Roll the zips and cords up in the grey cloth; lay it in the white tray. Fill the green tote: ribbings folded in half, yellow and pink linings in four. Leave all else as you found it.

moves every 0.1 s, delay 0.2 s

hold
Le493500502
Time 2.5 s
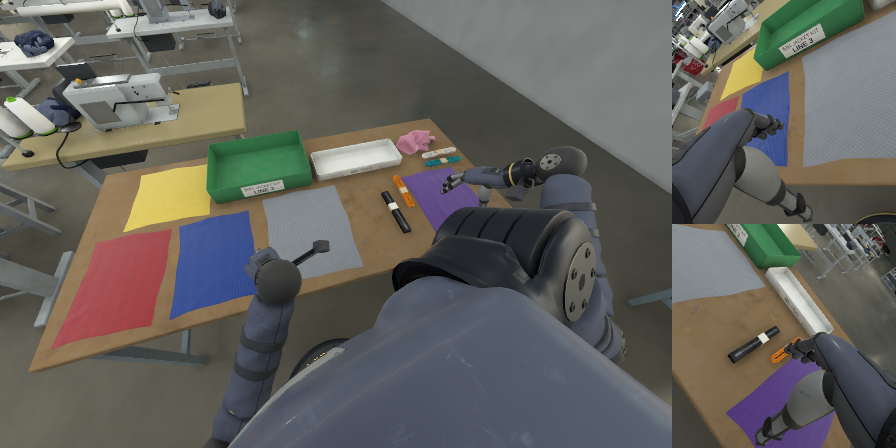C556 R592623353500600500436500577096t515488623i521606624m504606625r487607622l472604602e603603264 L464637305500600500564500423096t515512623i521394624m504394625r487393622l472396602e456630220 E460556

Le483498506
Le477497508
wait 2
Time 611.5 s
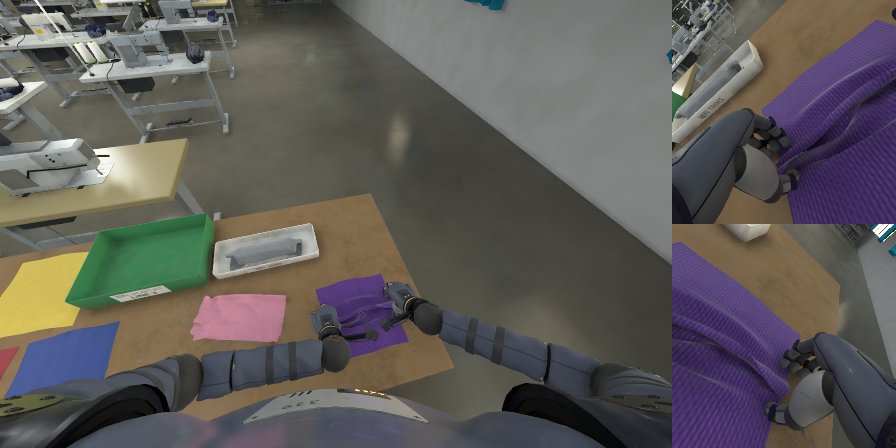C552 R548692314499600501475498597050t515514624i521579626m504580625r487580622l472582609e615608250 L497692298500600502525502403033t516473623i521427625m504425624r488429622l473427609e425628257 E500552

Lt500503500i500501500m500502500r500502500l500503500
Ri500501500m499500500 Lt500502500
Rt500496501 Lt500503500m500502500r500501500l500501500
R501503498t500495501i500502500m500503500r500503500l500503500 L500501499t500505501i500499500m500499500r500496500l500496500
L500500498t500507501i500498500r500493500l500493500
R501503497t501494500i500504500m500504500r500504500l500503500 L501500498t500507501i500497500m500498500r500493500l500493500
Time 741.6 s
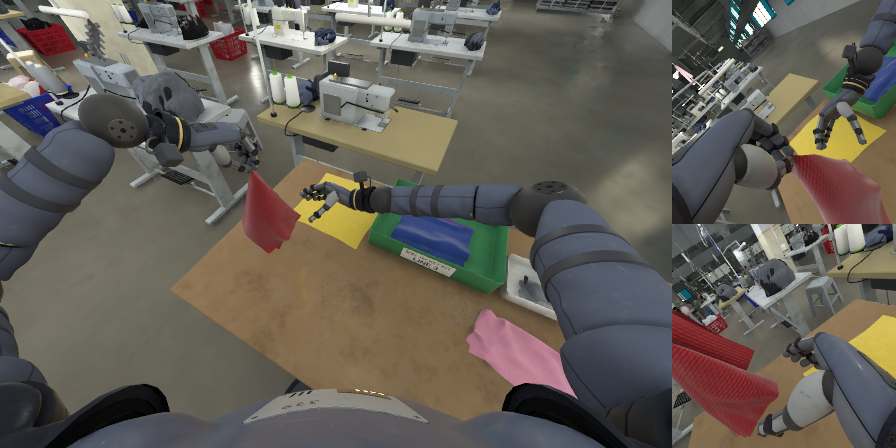C552 R479623363414542471468500595087t515497625i521598626m504600625r487599622l473598605e584568312 L451580355520596519432528433000t515455622i521442625m504444623r488445622l472443609e374570276 E500552

R486507496500496499500t500504500i500495500m500495500r500495500l500499501
R487507495500496500500i500496500r500495500l500494503 L500500499
R488506495m500496500r500495500l500497501
R490505494500499500500t500502499i500497499m500495500r500495500l500496502
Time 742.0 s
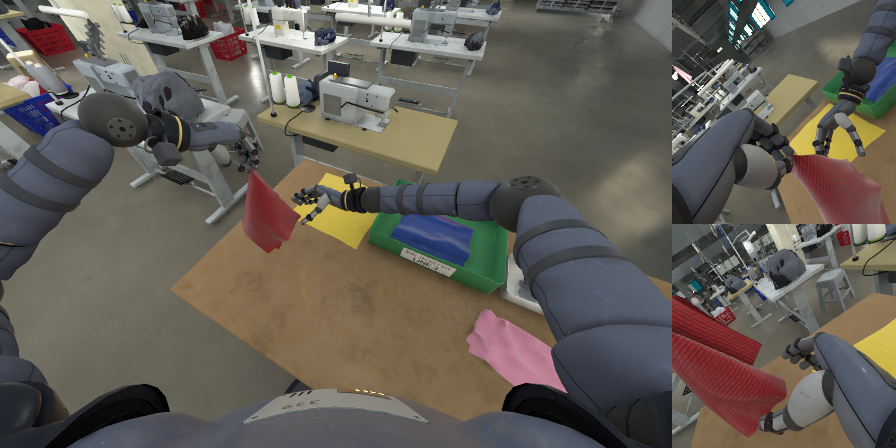C552 R473626362417542465461500592076t515502625i521592626m504595625r487593622l472597606e577569314 L451580355520596519431528433000t515455622i521442625m504444623r488445622l472443609e374570276 E500552

R493503496500499500500t500503500i500496500m500495500l500497501
R495502497t499504500i500496500
Rt500505500i500497500
R499500499t500502500i500499500m500499500
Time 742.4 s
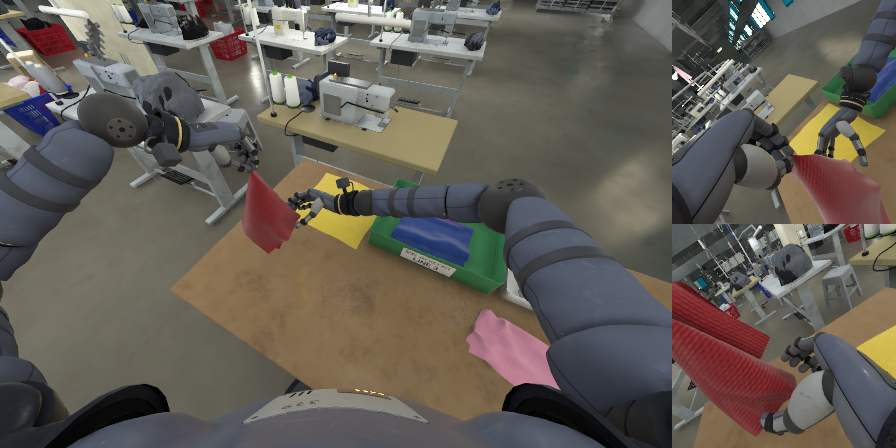C552 R469628360417542463459500591070t516504624i521589625m504589625r487588622l473591609e575571315 L451580355520596519431528433000t515455622i521442625m504444623r488445622l472443609e374570276 E500552

Rt500504500i500497500m500498500
Rt500499500i500501500m500499500
Rt500503500i500497500m500496500r500496500l500497500
Rt500504500m500499500
R500500499500501500500t500503500i500497500m500497500r500497500l500497500
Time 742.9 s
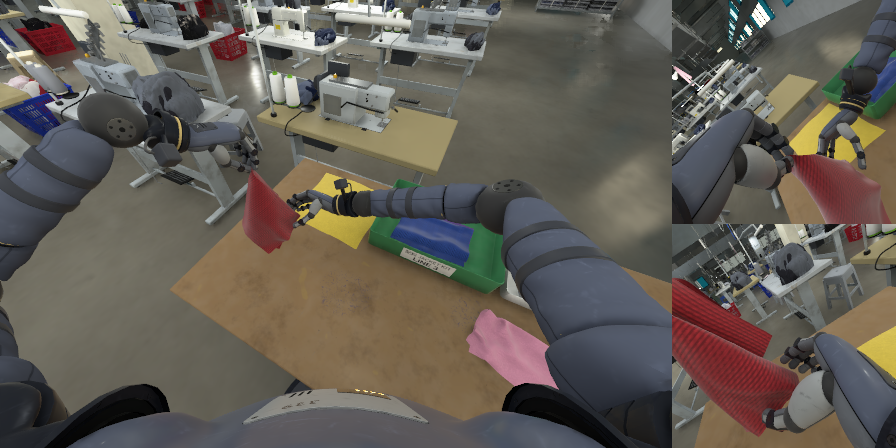C552 R469628360417542463459500591064t515508625i521587625m504587625r487588622l473590609e575571315 L451580355520596519431528433000t515455622i521442625m504444623r488445622l472443609e374570276 E500552

R500500499500502500500t500499500i500499500m500499500r500496500l499496500
R500501499500502500500t500505500i500497500m500498500r500494500l499494500
R500500498500502500500t500502500i500497500m500497500r500497500l500497500
R500500498500502500500t500508500i500491500m500491500r500495500l500495500
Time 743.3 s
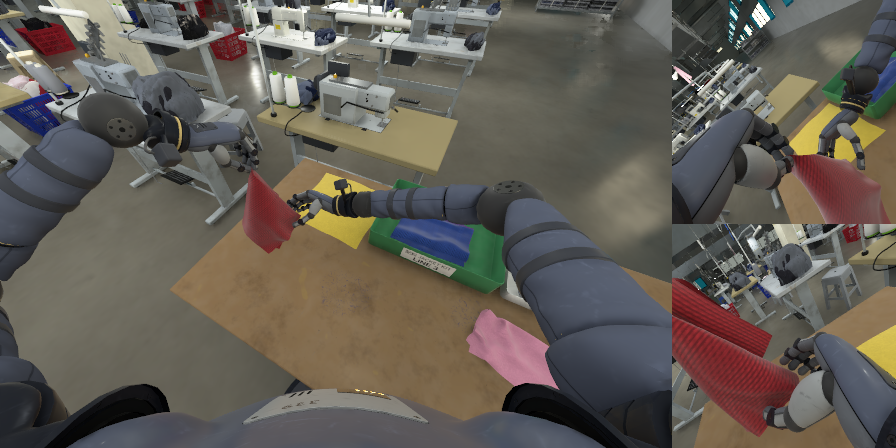C552 R469628360417542464461500592059t515510625i521584625m504584625r487583622l473584609e576572314 L451580355520596519431528433000t515455622i521442625m504444623r488445622l472443609e374570276 E500552

R500500499500502500500t500503500i500498500m500498500l500497500
R500501499500502500500t500509499i500495500m500498500r500496500l500496500
R499500499500502500500t500504500i500495500m500495500r500495500l500495500
R499500499501502500500t500507500i500491500m500490500r500495500l500495500
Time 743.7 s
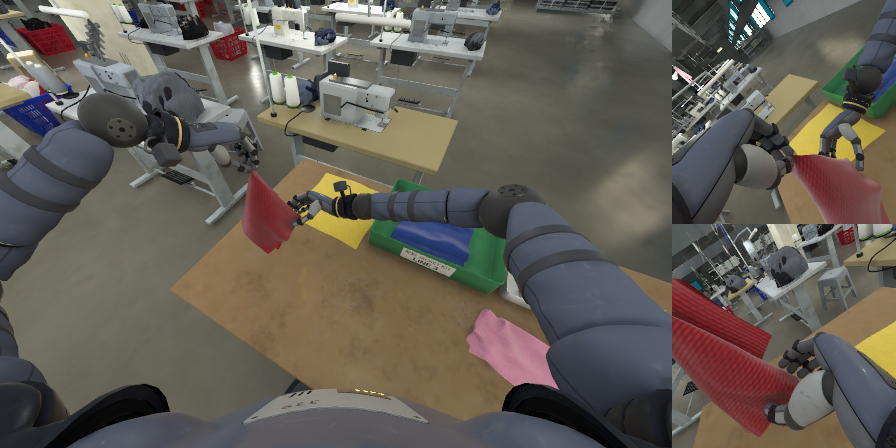C552 R469628359416542467463500593047t515516625i521578625m504579625r488577622l473579609e577573313 L451580355520596519431528433000t515455622i521442625m504444623r488445622l472443609e374570276 E500552

R500500499500502500500t500503500i500495500m500488500r500495500l500495500
R500500499500502500500t500504500i500495500m500495500r500495500l500495500
Rt499503500i500495500m500496500r500495500l500495500
R500500499t499503500i500496500
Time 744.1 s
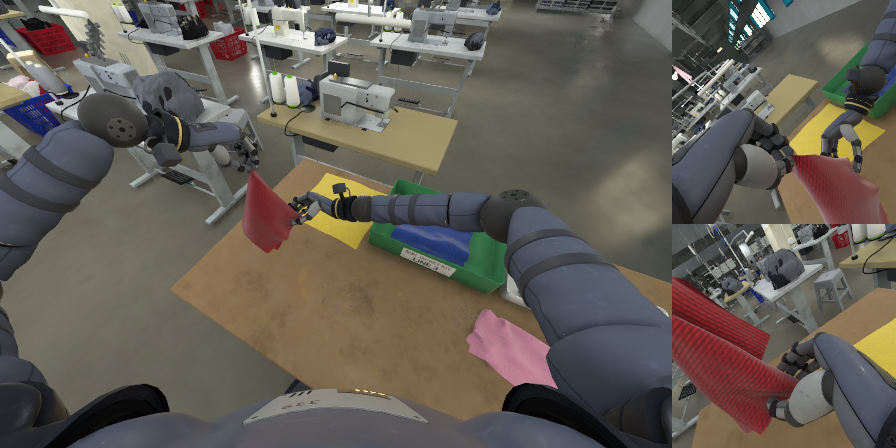C552 R468628359415542470467500594031t516523624i521570625m504568625r488571622l473572609e578575312 L451580355520596519431528433000t515455622i521442625m504444623r488445622l472443609e374570276 E500552

Rt500501500i500499500m500499500r500495500l500496500
Rt501509498i500495499m500497499r500493500l500494500
Rt502516496i500491498m500495499l500494500
Rt502519494i500489497m500494498
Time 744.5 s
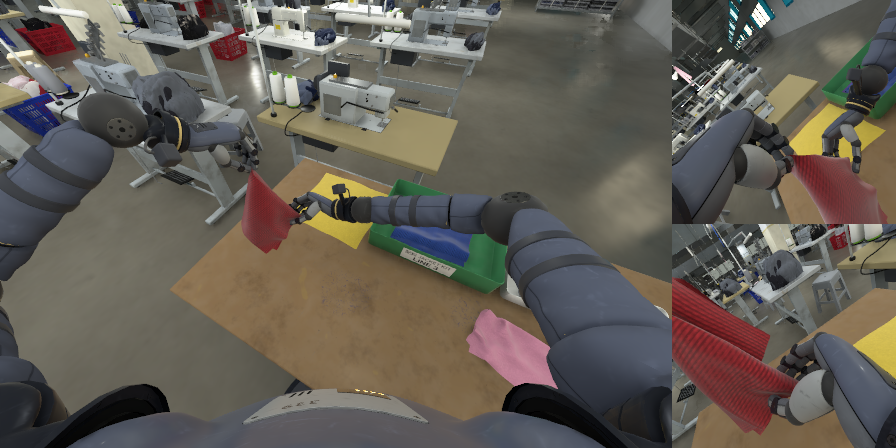C552 R468628359415542470467500594027t515525624i521567625m504567625r488566622l473568609e579576312 L451580355520596519431528433000t515455622i521442625m504444623r488445622l472443609e374570276 E500552

Rt501514496m500494499r500497500l500497500
Rt500508498i500495499m500495499r500497500l500497500
R500500500
Rt500505499i500495499m500497500r500497500l500497500
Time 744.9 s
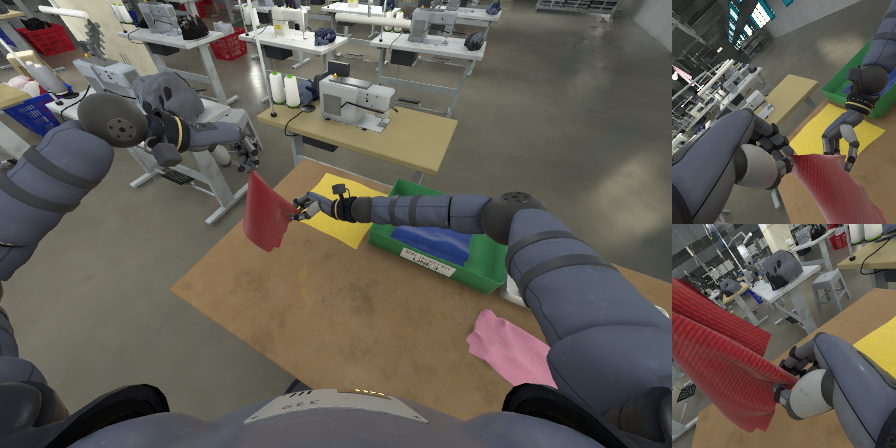C552 R468628359415542470467500594001t517543620i521557623m504560624r488560622l473562609e579576312 L451580355520596519431528433000t515455622i521442625m504444623r488445622l472443609e374570276 E500552

Rt500507498i499494498m500497499r500497500l500497500
Ri499493498m500497499r500497500l500497500
Rt500507497m500496499r500497500l500497500
Rt500508497
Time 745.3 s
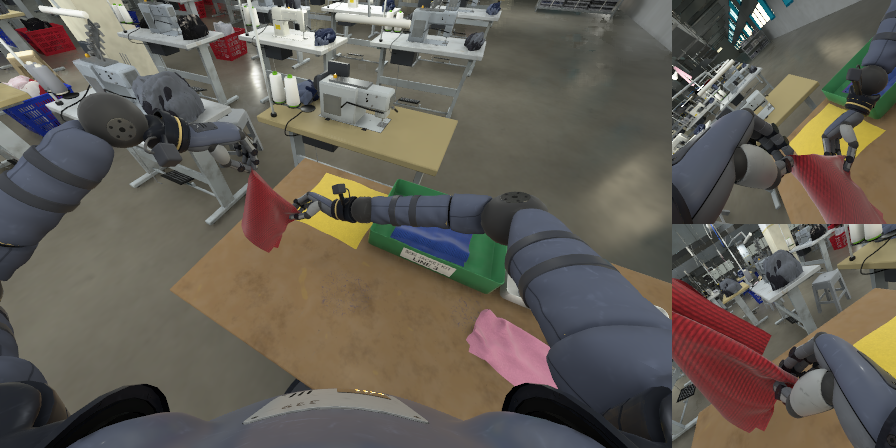C552 R468628359415542470467500594000t517543621i521558624m504558624r488556622l473558609e579576312 L451580355520596519431528433000t515455622i521442625m504444623r488445622l472443609e374570276 E500552

Ri500492497
Ri500491497m500496499r500499500l500499500
Rr500499500
Rt500509497l500499500
